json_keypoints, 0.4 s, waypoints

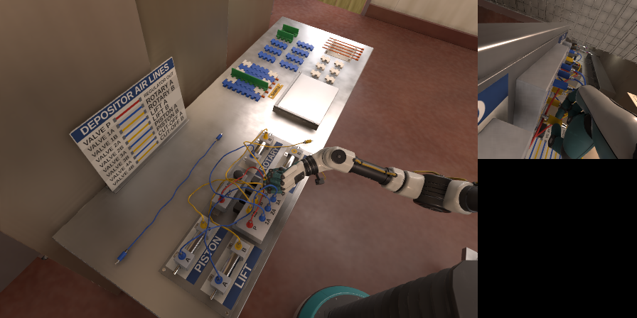R 604 -344 921, 93 -10 -35, 12 99 4, 2, tips 17 34 107, 18 57 109, 7 44 63, -10 43 56, -22 42 51. Base. Camera 629 145 1688, 8 -58 -81, -97 -23 7
{"arm": {"points": [492.4, -332.5, 962.6, 602.9, -355.2, 920.4, 605.6, -333.6, 921.3], "thumb": [17.2, 33.8, 106.9], "index": [18.3, 56.6, 109.2], "middle": [6.7, 44.5, 63.3], "ring": [-10.1, 43.1, 56.1], "little": [-21.5, 41.7, 50.9]}, "base": [0.0, 0.0, 0.000]}

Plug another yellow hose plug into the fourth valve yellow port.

{"arm": {"points": [492.2, -332.6, 958.3, 603.0, -354.3, 916.4, 605.5, -334.4, 917.4], "thumb": [18.0, 39.1, 104.7], "index": [19.3, 50.5, 106.0], "middle": [6.6, 45.2, 62.7], "ring": [-9.9, 43.0, 56.4], "little": [-21.7, 41.9, 50.8]}, "base": [-0.1, 0.2, 0.000]}
